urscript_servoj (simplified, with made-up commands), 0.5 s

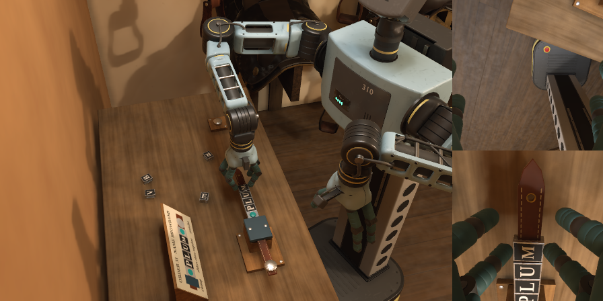R joints 96 36 -104 112 -89 79 92, 415 -95 76, 0 0 -100, -96 29 0, 45, tips 19 -31 131, 19 30 131, -19 22 134, -19 -22 134. L joints 134 63 -112 114 115 -99 139, 400 262 269, 0 0 -100, 0 -100 0, 112, tips 19 66 131, 19 -66 131, -19 -66 131, -19 66 131. Torso joints 709. Base. Camera 925 653 1071, -38 -61 -70, -84 54 -1
right: servoj([1.6833, 0.6349, -1.8142, 1.9507, -1.5496, 1.3713, 1.6016])
right: rq_move(153)
right: set_thumb([0.019, -0.031, 0.131])
right: set_index([0.019, 0.030, 0.131])
right: set_middle([-0.019, 0.022, 0.134])
right: set_ring([-0.019, -0.022, 0.134])
left: servoj([2.3385, 1.1073, -1.9470, 1.9942, 2.0013, -1.7291, 2.4290])
left: rq_move(0)
left: set_thumb([0.019, 0.066, 0.131])
left: set_index([0.019, -0.066, 0.131])
left: set_middle([-0.019, -0.066, 0.131])
left: set_ring([-0.019, 0.066, 0.131])
set_torso([0.709])
set_base([0.000, 0.000, 0.0000])

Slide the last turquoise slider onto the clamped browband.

right: servoj([1.7257, 1.0540, -1.8542, 2.1102, -1.5788, 1.4058, 0.6116])
right: rq_move(156)
right: set_thumb([0.019, -0.030, 0.131])
right: set_middle([-0.019, 0.031, 0.131])
right: set_ring([-0.019, -0.031, 0.131])
left: servoj([2.3384, 1.1082, -1.9471, 1.9929, 2.0011, -1.7297, 2.4272])
set_base([0.000, 0.000, -0.0004])
